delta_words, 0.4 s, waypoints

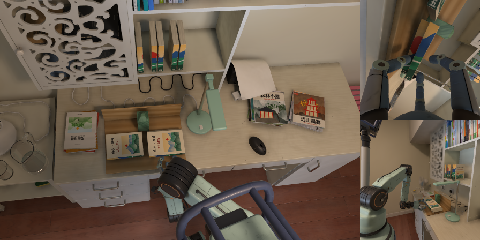R 56 1386 461, -15 24 96, 6 -96 26, 45, tips 0 -31 147, 26 15 146, -26 15 146. Base. Camera 1457, 7 90 43, 100 -8 0

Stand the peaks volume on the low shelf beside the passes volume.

R left 3 down 6 away 27 tipright 6 close 4t500502499i497499499m502499500 B500500500
